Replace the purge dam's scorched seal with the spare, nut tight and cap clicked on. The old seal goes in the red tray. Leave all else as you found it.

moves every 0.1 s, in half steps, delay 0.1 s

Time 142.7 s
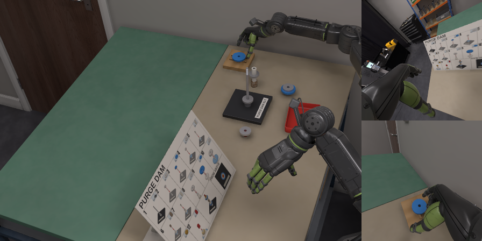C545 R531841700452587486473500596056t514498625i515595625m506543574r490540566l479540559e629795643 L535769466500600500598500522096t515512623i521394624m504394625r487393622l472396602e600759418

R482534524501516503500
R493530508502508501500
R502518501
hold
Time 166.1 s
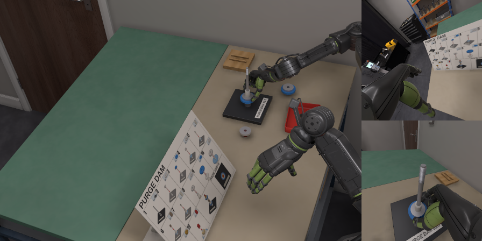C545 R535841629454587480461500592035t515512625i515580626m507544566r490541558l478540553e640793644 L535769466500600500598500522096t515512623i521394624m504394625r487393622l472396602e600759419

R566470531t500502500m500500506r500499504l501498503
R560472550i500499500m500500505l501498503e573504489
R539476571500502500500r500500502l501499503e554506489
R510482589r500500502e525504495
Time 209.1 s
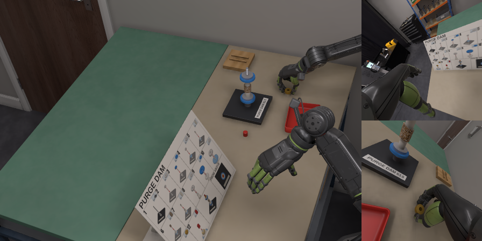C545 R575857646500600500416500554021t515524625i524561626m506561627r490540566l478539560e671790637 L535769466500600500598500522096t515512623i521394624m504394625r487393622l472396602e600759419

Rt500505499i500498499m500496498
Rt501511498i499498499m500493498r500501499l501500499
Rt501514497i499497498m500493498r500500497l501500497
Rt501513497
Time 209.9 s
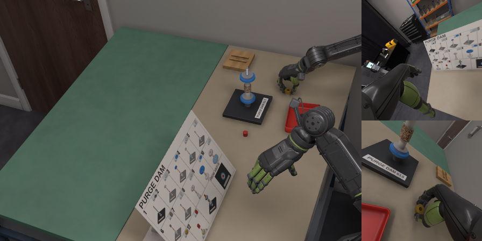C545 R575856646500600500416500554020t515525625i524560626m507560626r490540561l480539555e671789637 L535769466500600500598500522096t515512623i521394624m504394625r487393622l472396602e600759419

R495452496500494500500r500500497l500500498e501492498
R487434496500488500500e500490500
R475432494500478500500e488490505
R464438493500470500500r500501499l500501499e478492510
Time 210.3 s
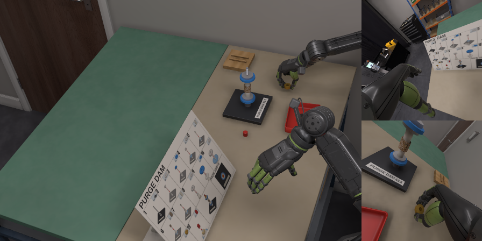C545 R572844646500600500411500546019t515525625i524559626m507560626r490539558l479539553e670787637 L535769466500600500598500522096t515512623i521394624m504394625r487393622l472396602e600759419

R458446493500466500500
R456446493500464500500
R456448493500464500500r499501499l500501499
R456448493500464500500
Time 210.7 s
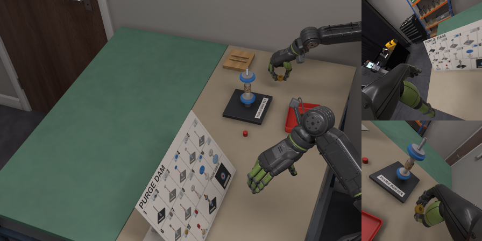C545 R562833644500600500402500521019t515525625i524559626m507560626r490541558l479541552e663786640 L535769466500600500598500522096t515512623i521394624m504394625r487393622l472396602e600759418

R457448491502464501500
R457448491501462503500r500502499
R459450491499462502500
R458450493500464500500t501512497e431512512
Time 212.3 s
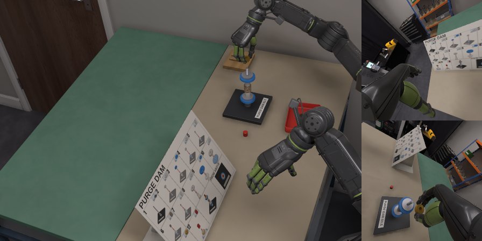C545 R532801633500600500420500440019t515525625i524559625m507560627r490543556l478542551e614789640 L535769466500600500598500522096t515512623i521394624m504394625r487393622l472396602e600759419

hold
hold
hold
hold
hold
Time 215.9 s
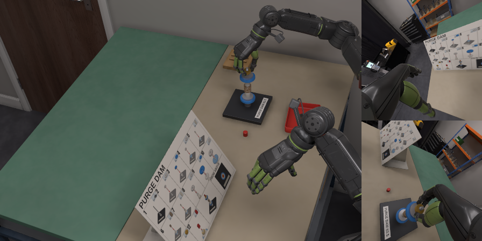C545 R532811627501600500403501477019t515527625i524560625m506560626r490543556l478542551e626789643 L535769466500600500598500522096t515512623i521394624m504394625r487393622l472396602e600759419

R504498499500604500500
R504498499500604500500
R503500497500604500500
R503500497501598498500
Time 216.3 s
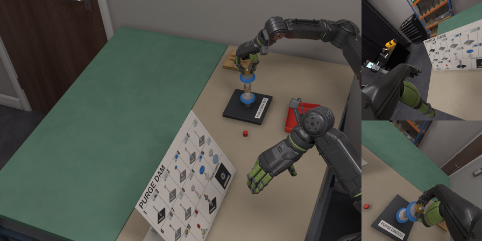C545 R532811628500600499414500551018t515527625i524560626m506561626r490543556l478542551e619789641 L535769466500600500598500522096t515512623i521394624m504394625r487393622l472396602e600759419

R503500497501570498500
R503500497501540498500e464504489
R506498495501524498500
R506500495501520498500
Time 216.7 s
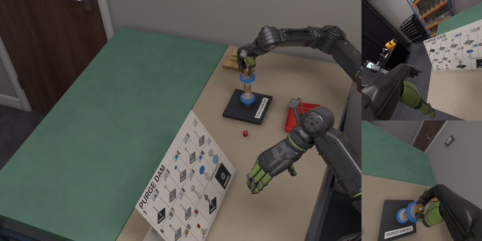C545 R532811628499600500446500584018t514527625i524559626m506561626r490543556l478542551e610791639 L535769466500600500598500522096t515512623i521394624m504394625r487393622l472396602e600759418

R503500497501520498500t503519494
R504500495501520498500
R504500495499520497500e483494493 Le498500506
R502500494498520499500
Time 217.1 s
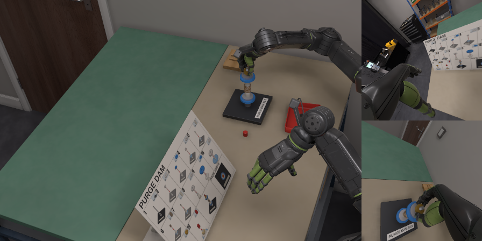C545 R532811628500600500461500592018t515527624i524560626m506561626r490543556l478542551e606791637 L535769466500600500598500522096t515512623i521394624m504394625r487393622l472396602e600759418

R502500494498520499500e489478495 Le499500504
R502502494499518497500e494470494
hold
hold
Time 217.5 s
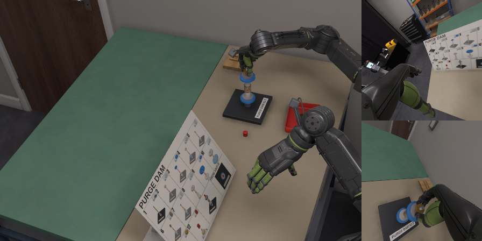C545 R532810628500600500473499596018t515527624i524560626m506561626r490543556l478542551e605787636 L535769466500600500598500522096t515512623i521394624m504394625r487393622l472396602e600759419

hold
Rt502516496i498491497m500490496
Rt501507499i499496499m500496499
Rt500499500i500501500m500501500
R502502494500490500500t500497500i500503500m500503500
R502500494500454500500t500495500i500504500m500504500
R503498497498416499500t500494500i500510500m500508499r500499502l501498502
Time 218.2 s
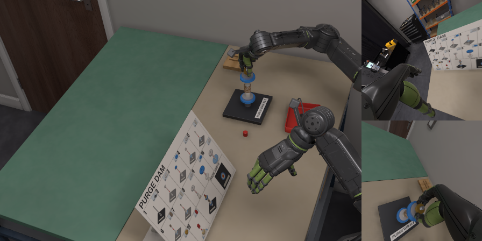C545 R532811628500600501460500591025t514524624i524563626m506566627r490543556l478542551e608788638 L535769466500600500598500522096t515512623i521394624m504394625r487393622l472396602e600759419

R504496499500398500500t500499500i500508499m500507498r500497504l500499503
R506496500499396502500t501502500i500504500m500504499r500498506l500498505
R504494499499396502500m500500499l500499503
R503496499499396502500i500499500m500498500
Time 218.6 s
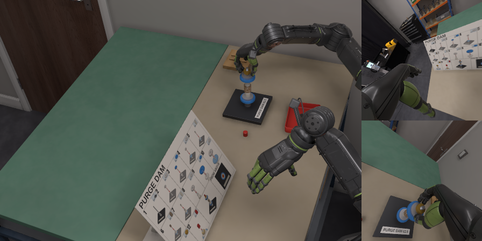C545 R532811628501600500412501547033t515523624i524570626m506571625r490540561l478540556e622791642 L535769466500600500598500522096t515512623i521394624m504394625r487393622l472396602e600759419

R501496498499396502500t500501500r500500502l501500502
R501496498499396502500r500500502
R502496501499396502500r500500502
R502496501497396501500r500500502l500500502
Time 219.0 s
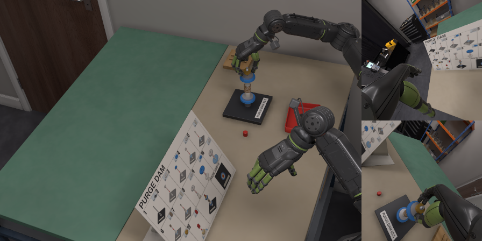C545 R532811628501600501407501462030t515524624i524569626m506570625r490540564l479540558e623791642 L535769466500600500598500522096t515512623i521394624m504394625r487393622l472396602e600759419

R503496499497396501500
R501496496499396502500
R501498496501396503500e412472466
R501498496499404502500
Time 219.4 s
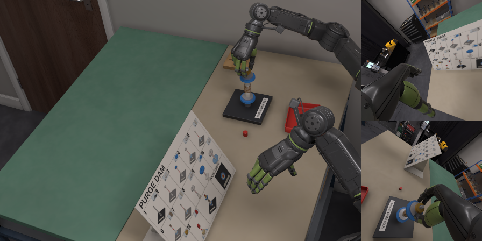C545 R532811628500600500451500413030t515524625i524569626m506570625r490540566l479540559e607787638 L535769466500600500598500522096t515512623i521394624m504394625r487393622l472396602e600759419

R503494497499438502500
hold
hold
hold
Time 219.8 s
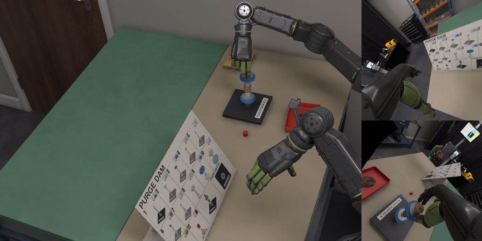C545 R532811628499600499486499401030t515524625i524569626m506570625r490540566l479540559e600785634 L535769466500600500598500522096t515512623i521394624m504394625r487393622l472396602e600759418

hold
hold
R501498498
R501500498
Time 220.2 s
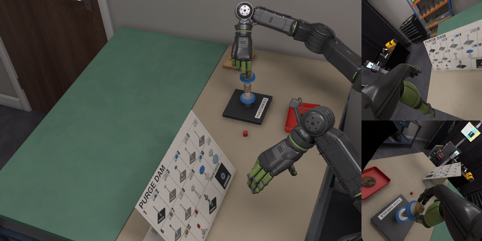C545 R532811628500600499486499401030t515524625i524569626m506570625r490540566l479540559e600785634 L535769466500600500598500522096t515512623i521394624m504394625r487393622l472396602e600759418

hold
hold
hold
R505494497t500505500i500494500m500495500
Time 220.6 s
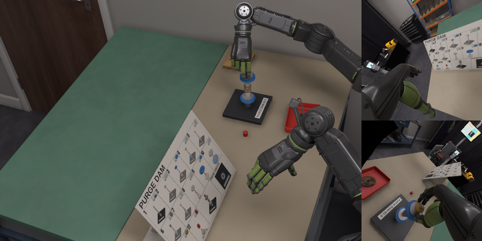C545 R532811628500600500486500401030t515524625i524569626m506570625r490540566l479540559e600785634 L535769466500600500598500522096t515512623i521394624m504394625r487393622l472396602e600759418

hold
R503494499t500505500i500494500m500495500
R503496499500502500500t500500499i500494500m500495500
R503496497i500499500m500495500
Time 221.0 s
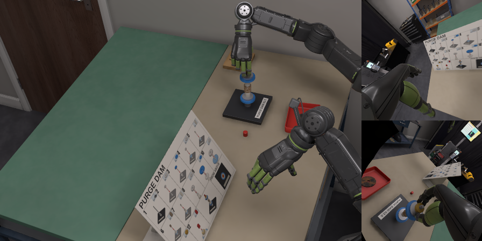C545 R532811628500600500485500401022t515527625i524564626m506563626r490540566l479540559e600785634 L535769466500600500598500522096t515512623i521394624m504394625r487393622l472396602e600759418

R503496497500508500500m500495500
R503496499502544501500t501505499i499495499m500499499
R504496501502582501500t501514498i499491498m500496498r500500498l500500498
R506496500500600500500t502519496i498489497m499494497r500500497
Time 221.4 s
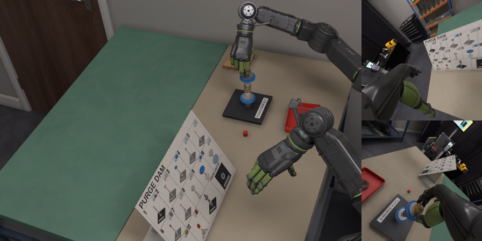C545 R532811628500600501456501410020t514527624i525562626m506561625r490540565l478540559e609788638 L535769466500600500598500522096t515512623i521394624m504394625r487393622l472396602e600759418

R504496499498604499500t503519495i498488496m499492496r500500497l501500497
R503496497500604500500t505520494i497487496m499491496r500500497
R504496495500606500500t506520494i497486495m500491496r500500497l501501498
R504496495499606502500r500500497l501500498
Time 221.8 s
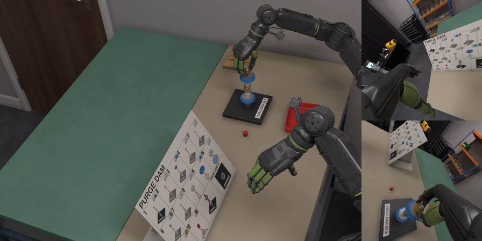C545 R532811628501600500403501477017t512529624i524562626m506560625r490540561l479540555e623792642 L535769466500600500598500522096t515512623i521394624m504394625r487393622l472396602e600759418

R504496495499604502500t507520493r500500497l500500498e512506502
R502496494500602500500
R502496494500604500500r500501497l500500498
R500496494500604500500
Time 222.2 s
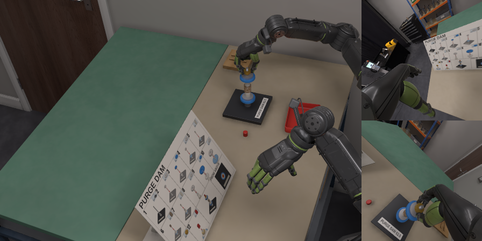C545 R532811628500600499414500551017t512529624i524562626m506560625r490541558l479540553e622792642 L535769466500600500598500522096t515512623i521394624m504394625r487393622l472396602e600760419

R500496492501604498500e428482482
R500496492501606498500t508521494r499501499l500501499e420476475
R498496493503598499500e423476470
R498496493503560499500
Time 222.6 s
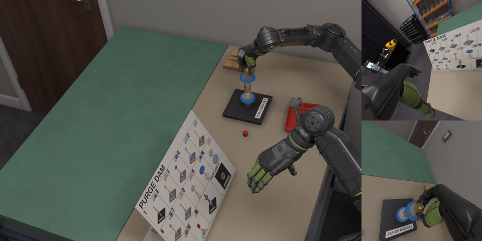C545 R533811628500600500463501593017t512528624i524562626m506560625r490541557l478541552e607787638 L535769466500600500598500522096t515512623i521394624m504394625r487393622l472396602e600759418

R498494493502522501500r500502499l500501499
hold
hold
Rt507516496i498490497m500494498
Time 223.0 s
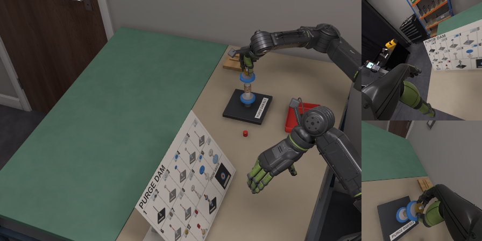C545 R533811628500600500473500596018t512528624i524562626m506561625r490543556l478542551e605787636 L535769466500600500598500522096t515512623i521394624m504394625r487393622l472396602e600759418

R496496492500498500500t502505499i499496499m500498499
Rt500499500i500501500m500501500r500499500
R498496493500490500500t500497500i500503500m500503500
R497496495500454500500t501495500i500505500m500504500
R499496496500416500500t502494500i500507499m500507499r500500503l500500503
R504496499500400500500t502498500i500505499m501506499r500499504l500499504
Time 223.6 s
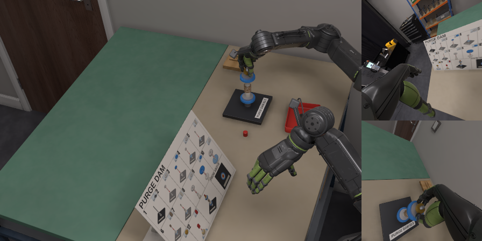C545 R531811627501600500443500583029t512523624i524568626m506567625r490542557l478542552e611788639 L535770465500600500598500522096t515512623i521394624m504394625r487393622l472396602e600759418

R506496500499396502500t502501500i500502499m501504500r500498507l501498506
R504496499499394502500m500500501l501499503e560520515
R503496499499394502500r500500503l500500502
R503496499499396502500m500499500r500500502l500500502
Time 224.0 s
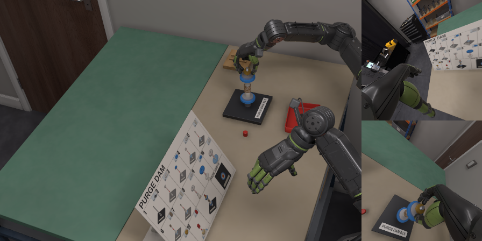C545 R532811627501600500404501529031t514524624i524570625m506570625r490540563l478540557e624792642 L535769466500600500598500522096t515512623i521394624m504394625r487393622l472396602e600760419

R500496500499396502500r500500502
R500498500499396502500t501500500r500500502
R503498499499396502500
R503496497499396502500r500500501l501499501
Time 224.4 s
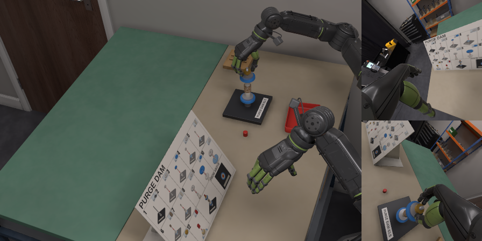C545 R532811628501600500411501454031t515524624i524570625m506569625r490540565l478540559e620791642 L535769466500600500598500522096t515512623i521394624m504394625r487393622l472396602e600759419

R503496499499396502500e424476476
R501498498500396500500
R501498496500402500500e409470457
R504500495500438500500
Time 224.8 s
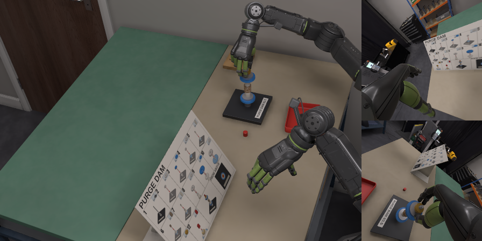C545 R532811628500600499477499403031t515524624i524570625m506569625r490540566l479539560e602786635 L535769466500600500598500522096t515512623i521394624m504394625r487393622l472396602e600759418

hold
R506496500502496501500
hold
hold
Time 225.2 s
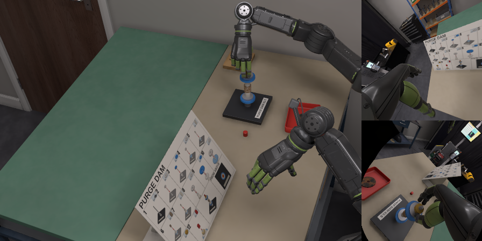C545 R532810628500600500487499401031t515524624i524570625m506569625r490540566l479539560e600785634 L535769466500600500598500522096t515512623i521394624m504394625r487393622l472396602e600759418

Rt500504500i499496500m500495500
R501500498500502500500
Rt500504500i500496500m500495500
R504498499500502500500t500499500i500496500m500495500
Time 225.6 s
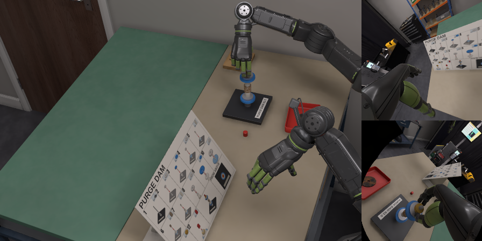C545 R532811628500600500486500401024t515526624i523566625m506564625r490540566l479539560e600785634 L535769466500600500598500522096t515512623i521394624m504394625r487393622l472396602e600759419

Rt500498500m500495500
R503496497500508500500i500496500m500495500
R503496499502544501500t500505499i500499500m500498499
R504498501503582499500t501512498i499498499m500497498r500500497l500500498
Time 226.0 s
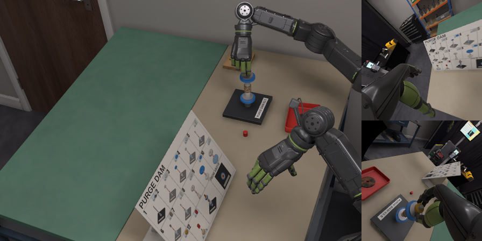C545 R532811627500600500480500402023t515524624i524563625m506560626r490540566l479539560e604786636 L535769466500600500598500522096t515512623i521394624m504394625r487393622l472396602e600759418

R506496500500602500500t501513498i499497499m500497498
R505494497499604502500t502512497i499494498m500495497r500500497l501500497
R503496497499604502500t503513497i499493498m499493497r500500497
R502496494499606502500t504514496i499491497m499491496r500500497l501501497
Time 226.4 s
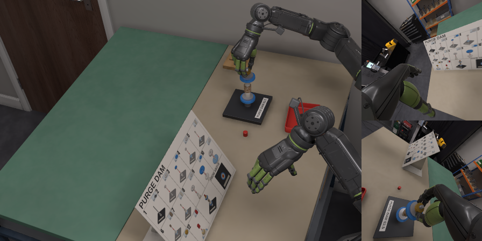C545 R532811628501600501419501441019t513528624i524564625m507562625r490540563l479539557e621791642 L535769466500600500598500522096t515512623i521394624m504394625r487393622l472396602e600759419

R502494494499604502500t504516495m499491496r500500497
R502494494500604500500t504519494i498490497m500490496r500500497l500500498
R502494494500604500500i498491497l500500498
R502494494499604502500t505520494i498489497m500489496r500501497l500500498
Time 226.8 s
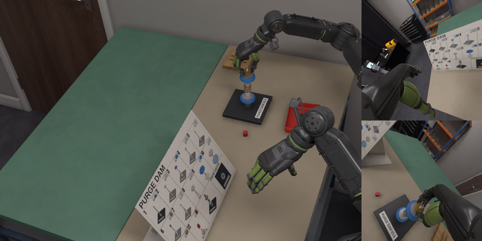C545 R532811628501600500401501515019t513529624i523563625m506561625r490540559l479540554e624791643 L535769466500600500598500522096t515512623i521394624m504394625r487393622l472396602e600759419

R500494494499604502500l500501498
R500496494500606500500
R498496493501604498500e420478475 Le499500502
R498496493503596499500r499501499l500501499
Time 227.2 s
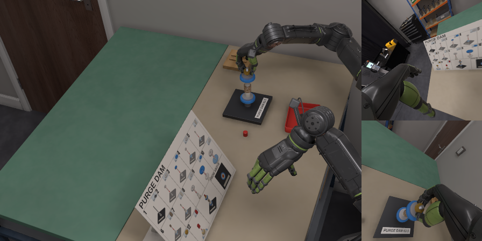C545 R533811628500600499440501580018t514528624i523563625m506561625r490541557l479541552e611789639 L535769466500600500598500522096t515512623i521394624m504394625r487393622l472396602e600759419

R498494493502562501500
R498496493502524501500
Rr500502499
hold
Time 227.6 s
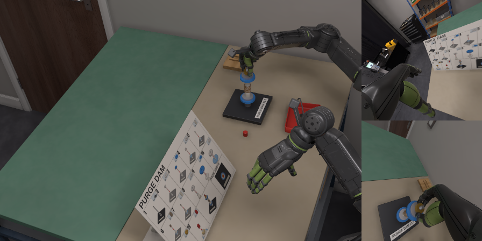C545 R533811628500600500473500596018t513528624i523563625m506561625r490542556l478542551e605787636 L535769466500600500598500522096t515512623i521394624m504394625r487393622l472396602e600759419

Rt505516496i499492498m500492497r500501500
Rt502505499i500497499m500497499r500499500
R497496495500498500500t500499500i500501500m500501500
Rt500497500i500503500m500503500r500499500
R497496495500490500500t500495500i500505500m500505500
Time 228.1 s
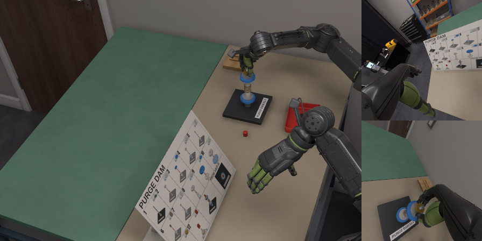C545 R532811628500600501471500596024t513526624i524565625m506565626r490542556l478542551e605787636 L535769466500600500598500522096t515512623i521394624m504394625r487393622l472396602e600759419

R501496496500456500500t501496500i500505500m500507499r500498503l501498502
R505496497499418502500t502499500m500506499r500499506l500498505
R506496500499400502500m500503499r500499505l500499504
R506496500500396500500m501500500l500499503
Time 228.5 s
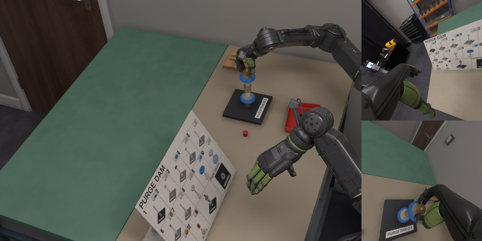C545 R532811628501600500423500563031t514524624i524569625m506571625r490540561l478540555e616790640 L535769466500600500598500522096t515512623i521394624m504394625r487393622l472396602e600759419

R503496499500396500500m500499500r500500502l500500502
R501496498499396502500m500499500r500500502
R500496500499396502500r500500502l501500502
R502496501499396502500r500500502
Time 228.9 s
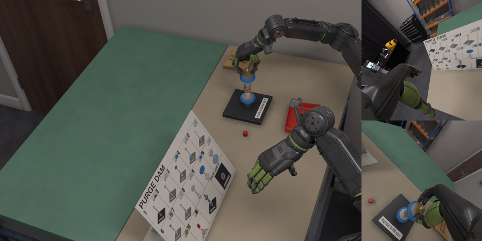C545 R532811627501600501400501500031t514524624i524569625m506570625r490540563l478539557e624792643 L535769466500600500598500522096t515512623i521394624m504394625r487393622l472396602e600759419

R503496499497396503500r500500502l500500502
R503496499497396501500r500500502l500500502
R503496499499396502500
R501498498499396502500
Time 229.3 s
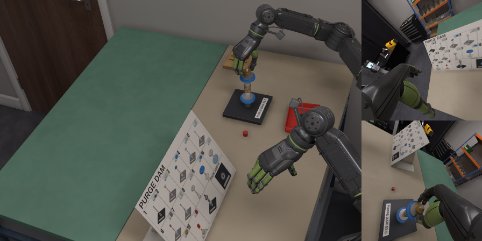C545 R532811628501600500428500430031t514524624i524569625m506570625r490540566l479539559e616790641 L535769466500600500598500522096t515512623i521394624m504394625r487393622l472396602e600759419

R503498499499396502500e412472466
R503498497501402503500
R503494497501438503500
hold
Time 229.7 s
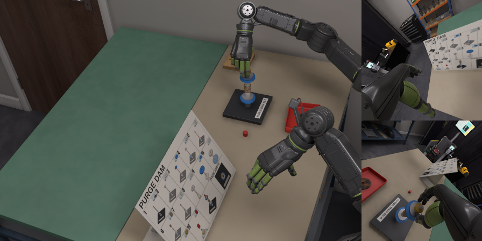C545 R532811627499600499486499401031t514524624i524569625m506570625r490540566l479539560e600785634 L535770466500600500598500522096t515512623i521394624m504394625r487393622l472396602e600759418

hold
hold
hold
hold
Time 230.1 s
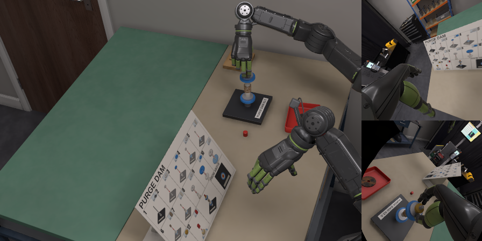C545 R532811628499600500486500401031t514524624i524569625m506570625r490540566l479539560e600785634 L535769466500600500598500522096t515512623i521394624m504394625r487393622l472396602e600759418

Rt501504500i500495500m500495500
R503500497
Rt500504500i500495500m500495500
R503498499500502500500t500499500i500495500m500495500
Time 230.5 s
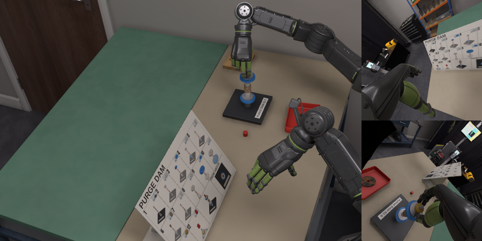C545 R532811628500600500486500401023t515526624i524564626m506564625r490540566l479539560e600785634 L535769466500600500598500522096t515512623i521394624m504394625r487393622l472396602e600759418

Ri500495500m500495500
R503496497500508500500i500499500m500495500
R503496499500544500500m500495500
R504496501500582500500t501509499i499495499m500498499r500500499l500500499
